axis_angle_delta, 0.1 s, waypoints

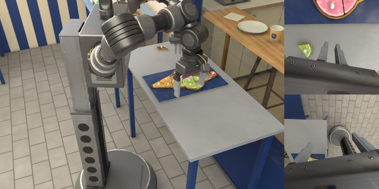R 412 -383 1284, 0 0 -100, -77 -64 0, 110. L 402 472 951, -1 0 -100, -98 -19 1, 20. Base. Camera 319 -1295 1945, -7 79 -61, 100 7 -3

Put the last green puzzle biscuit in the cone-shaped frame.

right position: -0.1 0.4 0.0; rotation: 0.34 -0.02 0.94 0.5
left position: -0.3 0.3 0.1; rotation: 0.32 -0.54 0.78 0.9
base: 0.0 0.0 0.0
